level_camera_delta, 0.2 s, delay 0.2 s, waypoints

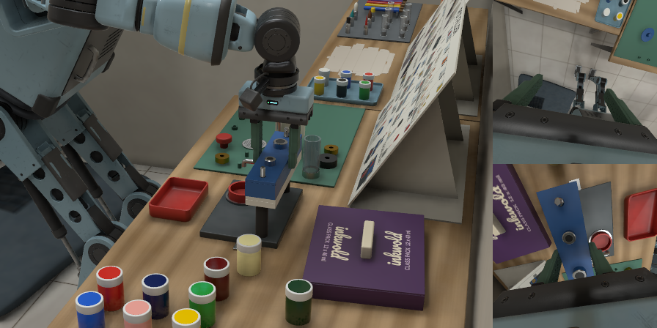R 50 589 1203, 0 100 0, -96 0 28, 48. L 19 347 1951, 0 100 0, -26 0 -96, 110. Camera 703, 0 45 89, 100 -1 0

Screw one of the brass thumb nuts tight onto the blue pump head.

R500500500500500500509 L500500500
